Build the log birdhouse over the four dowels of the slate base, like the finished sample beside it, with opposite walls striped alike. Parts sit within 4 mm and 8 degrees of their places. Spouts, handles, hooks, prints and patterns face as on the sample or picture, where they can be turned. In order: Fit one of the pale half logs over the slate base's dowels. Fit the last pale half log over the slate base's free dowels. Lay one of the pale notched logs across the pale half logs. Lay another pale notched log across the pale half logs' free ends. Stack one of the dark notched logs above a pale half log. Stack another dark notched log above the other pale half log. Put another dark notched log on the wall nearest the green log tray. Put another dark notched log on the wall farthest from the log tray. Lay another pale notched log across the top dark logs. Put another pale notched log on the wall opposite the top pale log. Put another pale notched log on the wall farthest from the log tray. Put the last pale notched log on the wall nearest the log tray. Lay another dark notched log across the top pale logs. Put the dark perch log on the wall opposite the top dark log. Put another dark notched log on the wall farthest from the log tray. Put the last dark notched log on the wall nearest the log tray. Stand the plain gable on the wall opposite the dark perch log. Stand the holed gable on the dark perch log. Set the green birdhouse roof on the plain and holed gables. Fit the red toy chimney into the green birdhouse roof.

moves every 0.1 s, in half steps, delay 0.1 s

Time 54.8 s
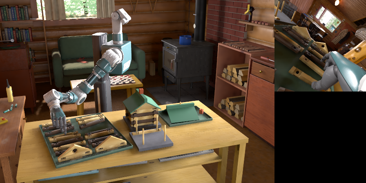C520 R395691623515595473542469415050t515503625i515592625m506543574r490540566l478540559e396677731

R488500530
R489502528
R495500518
R499500509502500501500
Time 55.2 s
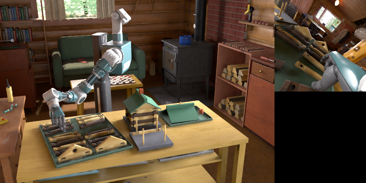C520 R392691629515595473542469415050t515503625i515592625m506543574r490540566l478540559e395678736

R503498502511500505500
R504494501520500510500
R503494502527500513500
R501496506531500515500
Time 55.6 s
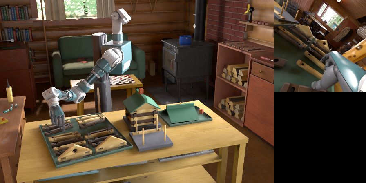C520 R392691630512597480543477413050t515503625i515592625m506543574r490540566l478540559e393675735

R500500507532500516500
R500500507530498517500
R501500506530498517500
R501500506531500515500
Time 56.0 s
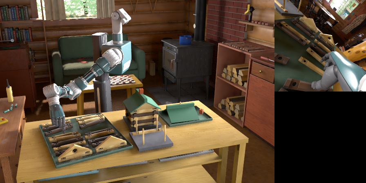C520 R390690632501600502545502410050t515503625i515592625m506543574r490540566l478540559e388666729

R501502506531500515500e508466441
R502504504526500515500e519480441
R508502495515500510500
R511502486
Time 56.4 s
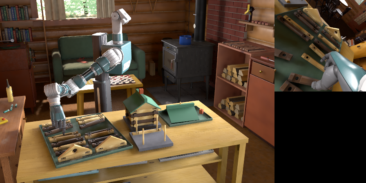C520 R390691633491597524544525414050t515503625i515592625m506543574r490540566l478540559e387660721

R516502479502500501500
R518502476
R518500476
R517500478
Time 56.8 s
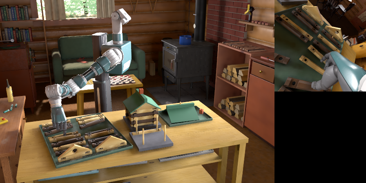C520 R392691629489596527543529414050t515503625i515592626m506543574r490540566l478540559e389658716

R511500486
hold
hold
hold
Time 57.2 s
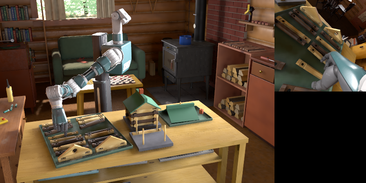C520 R394691625489596526543529414050t515503625i515591626m506543574r490540566l478540559e391657713

R503492507493500496500t500502498i500495495
R505486510487500494500t500507492i500490486
R508490517479500489500t501512483i501488482
R509496520474500485500t501510484i502490487
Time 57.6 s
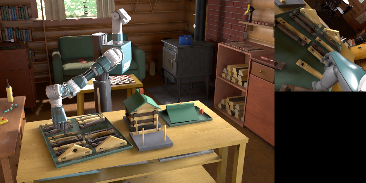C520 R394689626491597522544524413043t515506623i515585621m506543574r490540566l478540559e390659715

R507504522472500484500t501510489i502490494
R507504519474500488500t500510496i501490499
R506506513484500492500t501510499i501495500
R506502506493500496500t500503499i500496500
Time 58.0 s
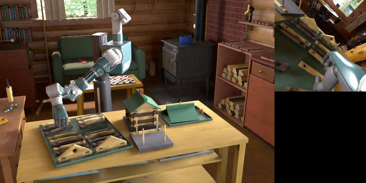C520 R395689629500600503545503411023t516519607i517572608m506543574r490540566l478540559e391668725

Ri500499500
Rt500499500
Rt500502500
Rt500501500i500498500
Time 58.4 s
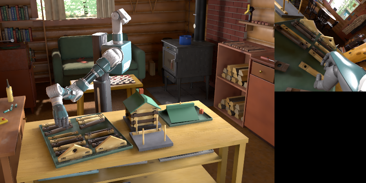C520 R396690629502600500545499410018t517523606i517568608m506543574r490540566l478540559e391670727

Rt500501500i500499500
Rt500501500i500498500
R503502502i500501500
R502512504
R502524504
R501534503
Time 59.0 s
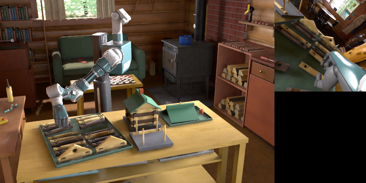C520 R396691629502600500545499411015t517526606i517568608m506543574r490540566l478540559e391670727

R502536501
R503536502
R503534502
R502528504
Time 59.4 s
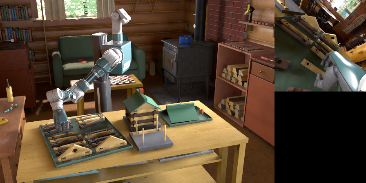C520 R396698629503600501545499411015t517526606i517568608m506543574r490540566l478540559e393673728

R501522503
R502512501
hold
hold
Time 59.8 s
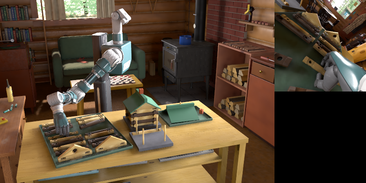C520 R396702629502600500545499411015t517526606i517568607m506543574r490540566l478540559e394674729

Rt501503500i500498500
Rt501505500i500495500
hold
Ri500495500
Rt500502500i501495500
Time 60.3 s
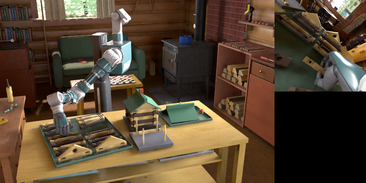C520 R396702629502600500545499411009t518530606i518564607m506543574r490540566l478540559e394674729

Rt500498499i500499499
Rt500501498i501498498m500500497r500500497l501500498
hold
Rt500504499i500497499m500500497r500500497l501500497
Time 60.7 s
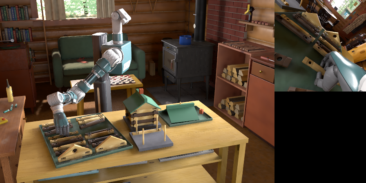C520 R396702629502600500545499411009t517529606i518563607m506543572r490540565l479540558e394674729

Rm500500497r500500497
Rm500500497r500500497l500500498
Rm500500497l500500498
Rm500500497r500500497l500500498
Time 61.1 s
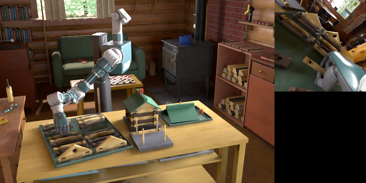C520 R396702629502600500545499411008t518530606i518563607m506543569r490540561l479540556e394674729

hold
R503494502m500501498r500501498l500501498
R506484502
R514472500499502502500
R522468500m500500499r500501499l500501499
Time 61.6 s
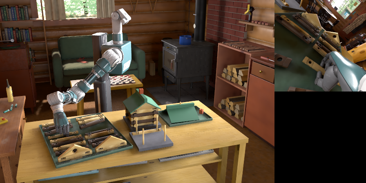C520 R396700629502600500544499410009t518530606i518563607m506544565r490541558l478541553e393673729

R531472496
R543480492
R565482488500502500500
R586482485500504500500
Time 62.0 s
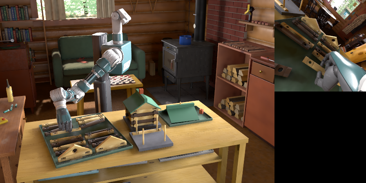C520 R401695628502600500544499410008t518530606i518563607m506544565r490542558l478541552e394673727

R603480481
R611478479500504500500
R614478479
R614478479499504497500
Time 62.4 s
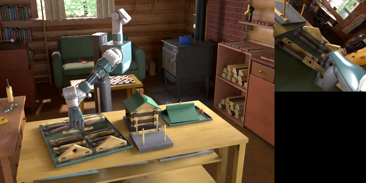C520 R424690623502600500541500409008t518530606i518563607m506544565r490542558l478541552e400673719

R611478479499504497500
R611478479500504500500
R611478479500504500500
R611478479498504499500
